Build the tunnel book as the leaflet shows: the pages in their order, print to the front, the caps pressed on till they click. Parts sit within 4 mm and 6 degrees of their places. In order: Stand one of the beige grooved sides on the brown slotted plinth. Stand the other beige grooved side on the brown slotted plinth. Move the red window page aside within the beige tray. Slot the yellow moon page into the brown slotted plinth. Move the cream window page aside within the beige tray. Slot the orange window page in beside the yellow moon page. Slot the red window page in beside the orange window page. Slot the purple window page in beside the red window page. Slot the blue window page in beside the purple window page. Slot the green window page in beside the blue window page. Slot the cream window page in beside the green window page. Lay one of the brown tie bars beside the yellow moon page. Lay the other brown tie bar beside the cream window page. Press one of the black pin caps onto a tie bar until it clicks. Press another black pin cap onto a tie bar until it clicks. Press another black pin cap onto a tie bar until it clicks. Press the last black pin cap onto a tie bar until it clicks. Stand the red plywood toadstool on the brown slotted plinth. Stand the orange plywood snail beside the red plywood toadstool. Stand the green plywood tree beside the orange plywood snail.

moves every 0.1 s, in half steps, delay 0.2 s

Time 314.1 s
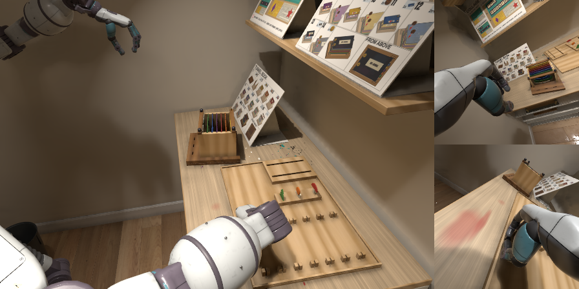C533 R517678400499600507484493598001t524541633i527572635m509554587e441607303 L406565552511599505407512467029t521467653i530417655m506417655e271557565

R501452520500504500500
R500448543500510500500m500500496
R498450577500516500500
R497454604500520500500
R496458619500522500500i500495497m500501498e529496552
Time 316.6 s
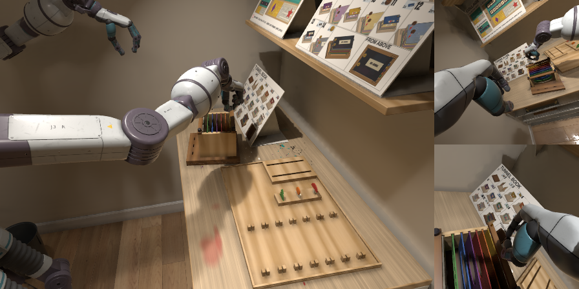C533 R514632541503600505571494570001t524542633i528571635m509556579e446585415 L406565552511599505407512467029t521467653i530417655m506417655e271557566

R502522548501512496500e453456576
R502526522e470482542
R504522506
Rt502508497i501492496
Rt502505499i501495498
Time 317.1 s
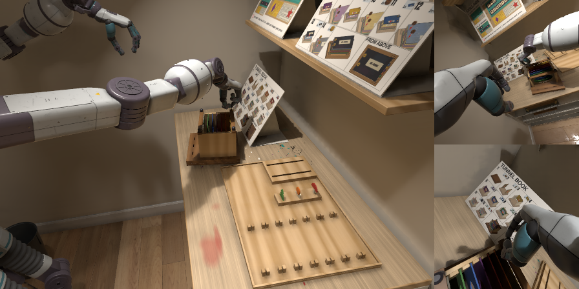C533 R513637554505600505577493563001t524542633i528571635m509556579e435575434 L405565552511599505407512467029t521467653i530417655m506417655e271557565

Rt502504499
Ri500495498
hold
hold
hold
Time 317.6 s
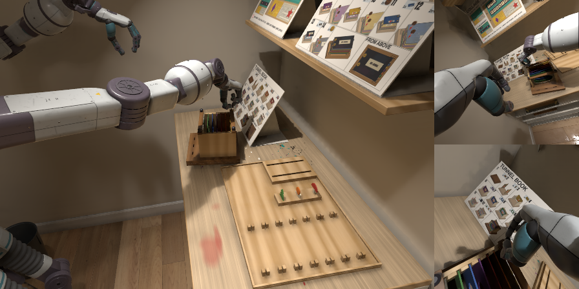C533 R514637554505600505577493563002t525541633i527571635m509556579e436575433 L405565552511599505407512467029t521467653i530417655m506417655e270557565

hold
R496502499
R494504498
Re510496491
R500502500502500501500
R500506500t500506498i501494497
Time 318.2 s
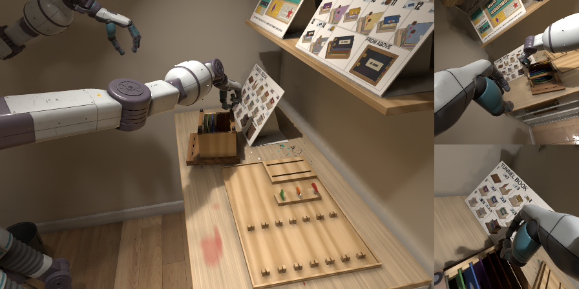C533 R513638553505600505577493563002t525541633i527571636m509556579e437576432 L406565552511599505407512467029t521467653i530417655m506417655e271557565

R501512498t500505498i501495497
R500512500
R500510500
R500512500i501495498
R500512500
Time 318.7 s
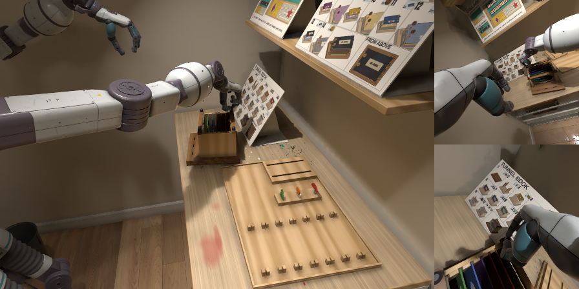C533 R513640554505600506577492563002t524541633i527571635m509556579e437576432 L406565552511599505407512467029t521467653i530417655m506417655e271557566

R500514500
R500518500t501506498i501494497
R500520500t501507497i501492496
R500520500t501508497i501491496
R502502501t501509497i502490495
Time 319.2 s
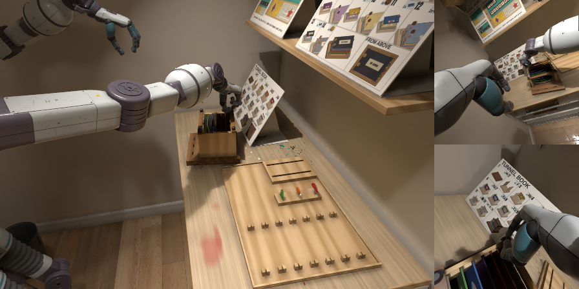C533 R513641553505600506577492563002t524542632i527572635m509556579e436577433 L405565552511599505407512467029t521467653i530417655m506417655e271557565

Ri502490496
hold
hold
L500500500
hold
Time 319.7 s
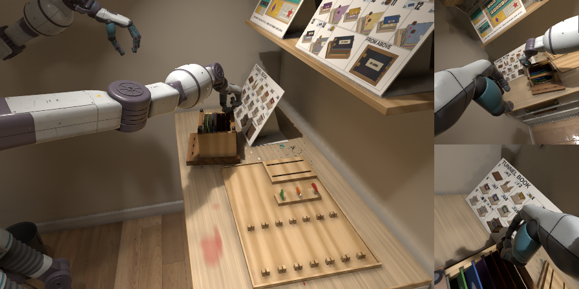C533 R513641554505600506577492563002t524542632i527571635m509556579e436577433 L406565552511599505407512467029t521467653i530417655m506417655e271557566

Rt501509497
R500504500t501504499i501496498
Rt500499500i499500500
Ri500501500
Rt500499500i500501500
Rt500499500i500501500
Rt500498500i500502500
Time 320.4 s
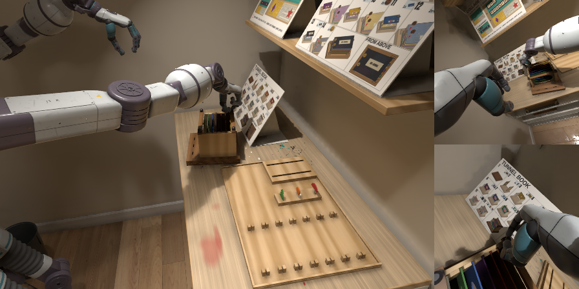C533 R513641554505600506577492563004t524540632i527573635m509556579e436577433 L405565552511599505407512467029t521467653i530417655m506417655e271557565

Rt500493500i499507500m500499502
Rt500492502i499509500m500499507
Rt500493502i498509500m500498509
Rt500495502i499503500m500499509
R500494500i500499500m500500507
R500482500e509482493
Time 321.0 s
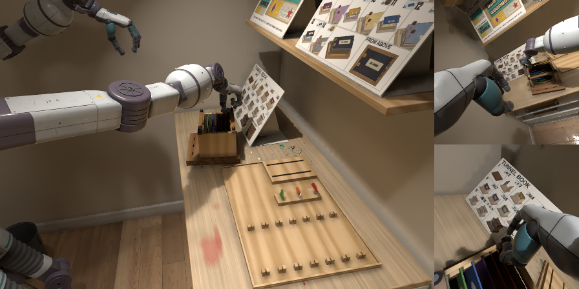C533 R513641553505600506577492563014t524534633i526583635m509554586e436577433 L406565552511599505407512467029t521467653i530417655m506417655e271557565

R500472500t500500501m500501503e512476492
R500470500t500503500i500499500e509480493
R498486499t500504499
R500494500t500504499
hold
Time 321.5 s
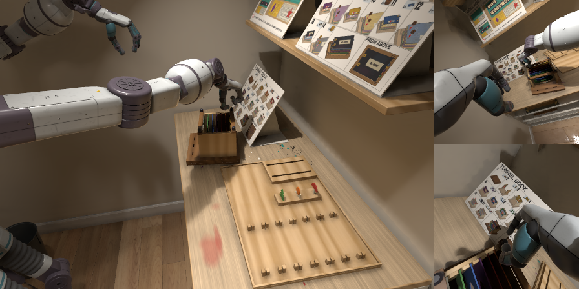C533 R513636553505600506577492563014t524533634i526580635m509554593e438573431 L406565552511599505407512467029t521467653i530417655m506417655e271557565

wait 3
R500500500
hold
hold
Ri500501501
Rt500496506i498507509
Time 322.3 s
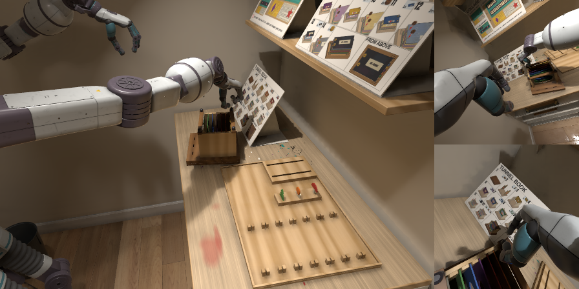C533 R513635554505600506577492563011t524536633i526580635m509555593e438573431 L406565552511599505407512467029t521467653i530417655m506417655e271557565

Rt500481517i496524518
Rt501466520i496539517
Rt500458512i498535508
Ri500523499
Rt497485498
Rt497494498
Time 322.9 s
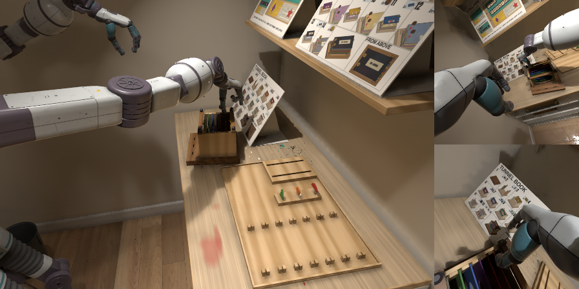C533 R513635554505600506577492563072t524496654i521623655m509555593e438573431 L406565552511599505407512467029t521467653i530417655m506417655e271557565

hold
hold
R508482486500504500500t500508501i500497501
R518466471502506501500t500512502i500494502
R537458446506510502500t500513501i500491501
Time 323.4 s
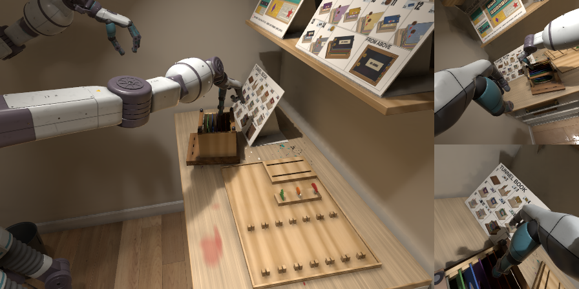C533 R513635553505600506577492563085t522487652i522629653m509555593e440572429 L406565552511599505407512467029t521467653i530417655m506417655e271557565

R547466424507512505500t500511500i500490501
R559480405507516505500t500511500i500490500
R564494398508518507500t499511500i499490500e553504405
R567502395508518507500t499511500i499489500e546504404
R565498395508518507500t500511500i500490500e539506408
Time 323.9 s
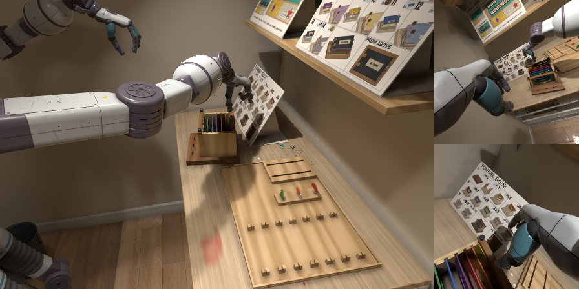C533 R525627535504599510584491553058t522506653i522614655m509555593e454572407 L406565552511599505407512467029t521467653i530417655m506417655e270557565

R566500393508520507500t500510500i500490500e531508411
R566500393509520506500t500509500i500490500e525508415
R565502395507518505500t500508500i501489500e521508420
R565500395507518505500t500508500i501489500e517506425
R565504395509518506500t500509500i501489500e512506427
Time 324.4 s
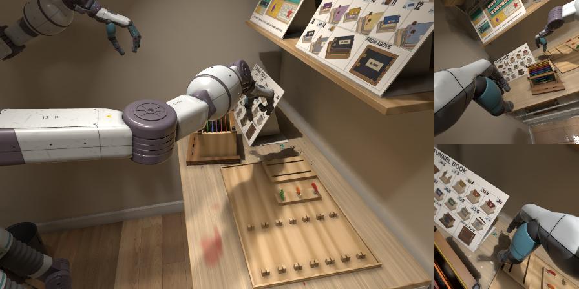C533 R543627506501598518593492536034t521521653i521597655m509555593e463574383 L406565552511599505407512467029t521467653i530417655m506417655e270557565

R565508396509518506500t500509500i501489500e509506433
R565522396507518505500t500509500i501494500e506514440
R561538399507518505500t500503500i501494500e502520445
R559548405507518505500t500504500e499522454
R555560410507516505500t500503499i500494499m500500499e495526464
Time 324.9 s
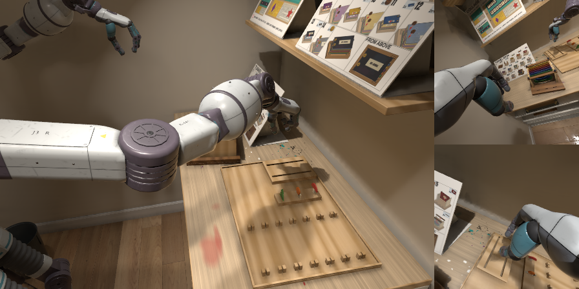C533 R561630478500597525598495519014t521534654i523583655m509555593e465577365 L405566552511599505407512467029t521467653i530417655m506417655e270557565

R551574415507516503500t500501500i500499500m499500500e493534474
R551574419507516503500t500501500m500500501e493532480
R547572424506514502500m500500501e492528488
R541568428504512501500
R534548447504510500500
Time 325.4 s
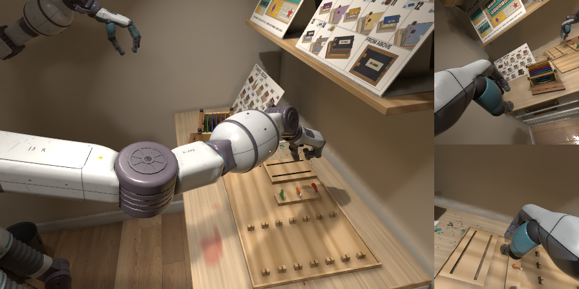C533 R575647455500595532600499504010t521537653i523579655m508555593e463585358 L406565552511599505407512467029t521467653i530417655m506417655e271557565

R523534464504508501500
R509518482
hold
R499500502
hold
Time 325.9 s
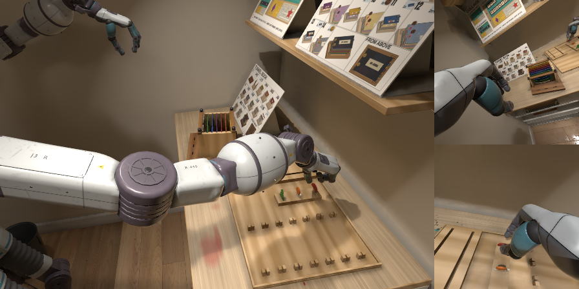C533 R582657444501594535600500498010t521537653i523579655m509555593e462588359 L406565552511599505407512467029t521467653i530417655m506417655e271557565

hold
hold
hold
R500514500501500498500
R500528500501500496500
R500534500
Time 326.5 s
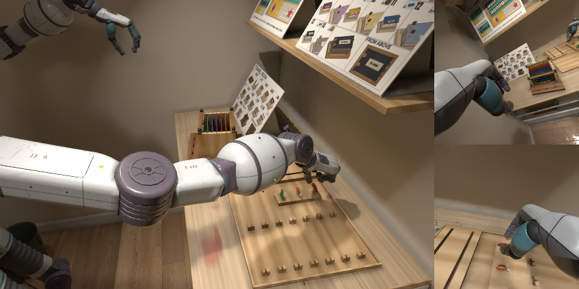C533 R582658444501594534600500498010t521537653i523579655m509555593e462589359 L406565552511599505407512467029t521467653i530417655m506417655e271557565

R500526500
R500514500
hold
hold
Rt500502500i500497500
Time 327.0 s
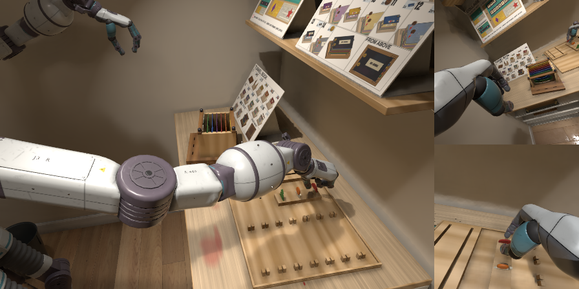C533 R582664444502594535600498498010t521537653i523579655m509555593e461592361 L406565552511599505407512467029t521467653i530417655m506417655e271557565

Rt500506500i501494500
hold
Rt500505500i501494500
Rt500505500i500494500
Rt500505500i501494500
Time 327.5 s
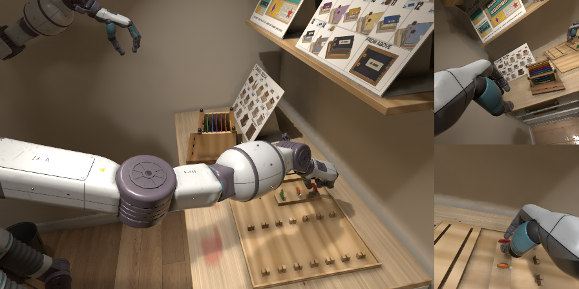C533 R582664444503594535600498498002t522542653i524574655m508555593e461592360 L406565552511599505407512467029t521467653i530417655m506417655e271557565

Rt500505500i501494500
Rt500505500i501495500
Rt500502499i500496499m500500499
Rt501506497i501493497m500500497
Rt501510496i502489496m500499496
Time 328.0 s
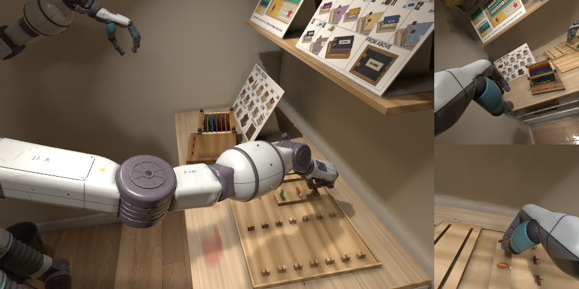C533 R582664444503594535600498497000t522547654i525568656m508555593e461592360 L406565552511599505407512467029t521467653i530417655m506417655e271557565

Rt501511496m500500496
Rm500500496
Rm500500496
Ri501489496m500500496
Rm500500496
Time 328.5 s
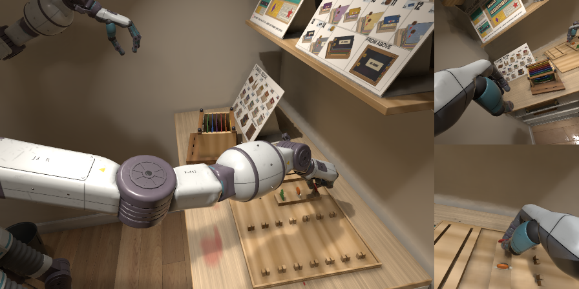C533 R582664444503594535600498497000t522548653i526567655m509554587e461592360 L406565552511599505407512467029t521467653i530417655m506417655e271557565

hold
Rt501510497m500500496
hold
R500496500
R500480500i502490496m500501498
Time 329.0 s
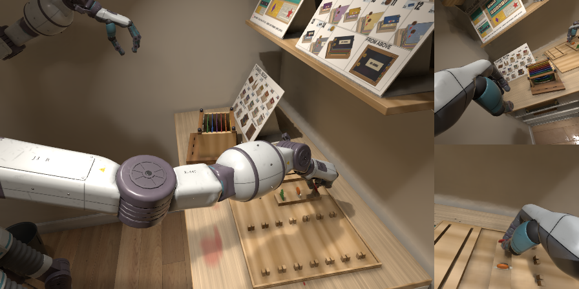C533 R582664444503594535600498497000t521548653i525567655m509554581e461592360 L406565552511599505407512467029t521467653i530417655m506417655e271557565

R497460501
R481442510501498498500e508476458
R460432519503496499500e508474441
R436424526504494500500
R418422534506492502500
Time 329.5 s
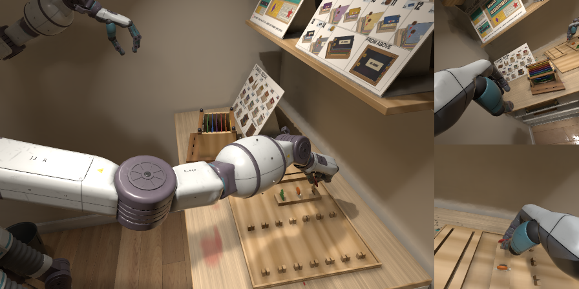C533 R579654446504594535600497498000t521548653i525567655m509555579e463587352 L406565552511599505407512467029t521467653i530417655m506417655e270557565

R410422542506492502500
R408426548506492500500
R405436555508494501500e499486470
R404446563507498503500e501490487
R406456575509502504500e502500507
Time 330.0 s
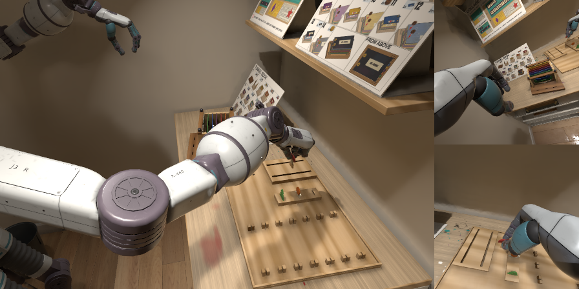C533 R556634456503591540600496504000t521548653i525567655m509555579e462584337 L406565552511599505407512467029t521467653i530417655m506417655e270557565

R405470583510504502500e502510522
R405474587510506502500e499514534
R406476585510508502500e500516543
R406480585509506499500e498518549
R405488583507504498500e498520555
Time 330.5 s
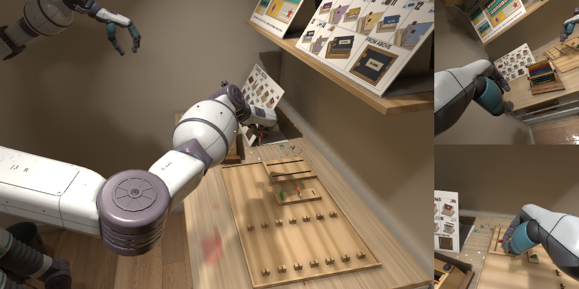C533 R531623477504587548600496499000t521548653i525567655m509555579e462586343 L406565552511599505407512467029t521467653i530417655m506417655e271557565

R403488582506504496500e496518559
R399496581502502494500e495520562
R396502579501498492500e493520566
R396506577500498489500t502510497e492518570
R395510575498498488500e488518575
